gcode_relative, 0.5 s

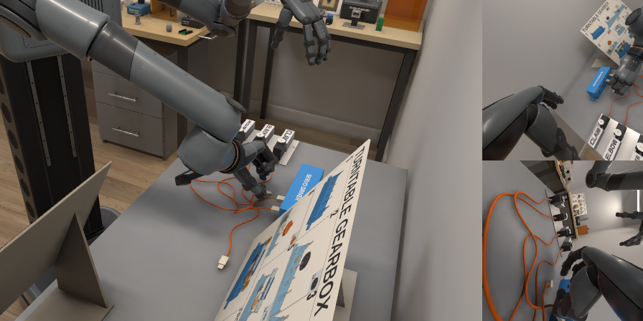R 621 151 33, 45 46 -77, -56 81 16, 12, tips 18 26 108, 26 66 109, 6 44 75, -13 40 66. L 492 355 244, 0 0 -100, -100 0 0, 96, tips 17 13 122, 29 -106 123, 6 -107 125, -18 -107 121. Base. Camera 1064 -432 564, -56 62 -55, 71 70 8

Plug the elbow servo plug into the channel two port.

T1 G91 G1 X0.1 Y0.2 Z-0.8 A0.0 B-0.2 C1.8 S12.5
